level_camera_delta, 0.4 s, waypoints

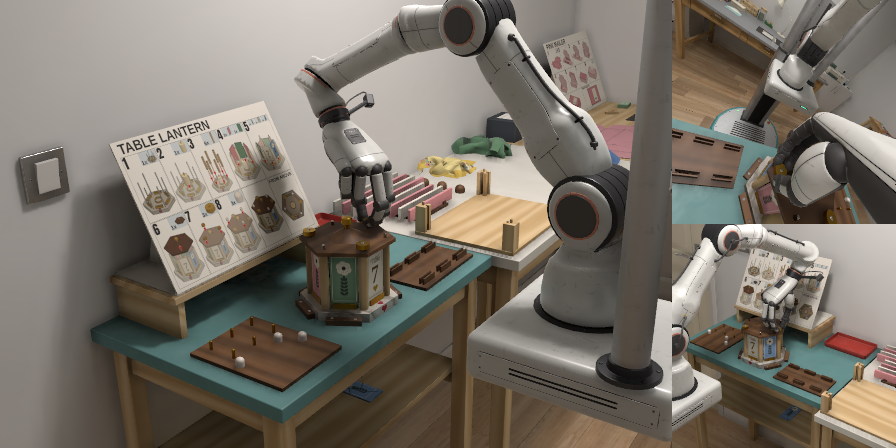R 48 555 1513, 0 100 0, 55 0 -83, 13, tips 19 50 176, 34 84 177, 9 86 177, -14 61 79, -31 59 72. Base. Camera 720, -1 35 94, 100 3 0

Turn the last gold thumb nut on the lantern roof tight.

R501500499499509500487t511527490i498491497m499485494r499500500l501500500 B500500500
